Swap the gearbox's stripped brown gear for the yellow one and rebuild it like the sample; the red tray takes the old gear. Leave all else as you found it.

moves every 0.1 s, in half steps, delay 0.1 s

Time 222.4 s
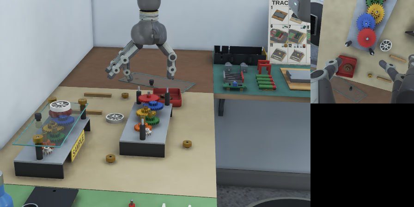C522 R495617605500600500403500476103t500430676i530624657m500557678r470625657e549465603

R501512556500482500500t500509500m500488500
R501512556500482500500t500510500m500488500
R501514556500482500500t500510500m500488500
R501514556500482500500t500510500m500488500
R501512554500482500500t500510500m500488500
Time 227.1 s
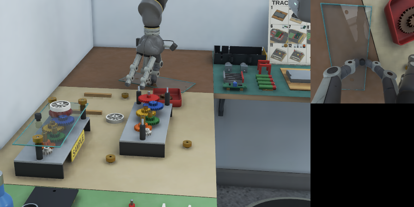C522 R497644671500600500453500412013t500481676i530623658m500517678r470624657e551494653

R500488500t500527486i500492506m500460477r500492506
R500482500i500492506r500492506
R500482500i500492505r500492505
R500486500i500492505r500492505
Ri500492505r500492505
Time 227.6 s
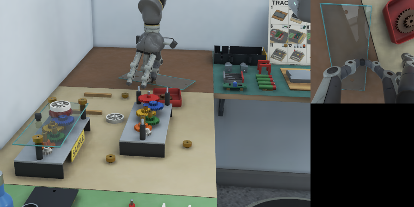C522 R496641671499600500453500412010t500482675i530611667m500516677r470612667e552492653

Ri500492505r500492505
Ri500492505r500492505
R500494500501502498500i500492504r500492504
R500466496500512500500
R499436487500524500500
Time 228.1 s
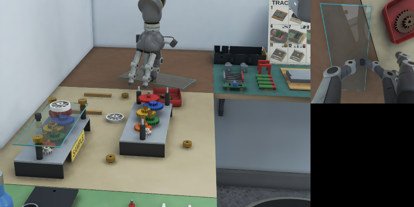C522 R497640671500600500452500412010t500482675i530600674m500516677r470600674e552491653

R498418465500528500500i500497501r500497501
R494418440501528498500
R490432417501528498500
R488452401501528498500
R489472391499528497500
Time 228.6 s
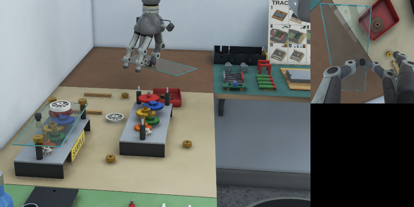C522 R495621659499600500432500427010t500482675i530595676m500516677r470595676e554474642

R488482389499528497500
R487486391500528500500e485480415
R488486389500528500500
R489484387501528498500
R488486389501528498500
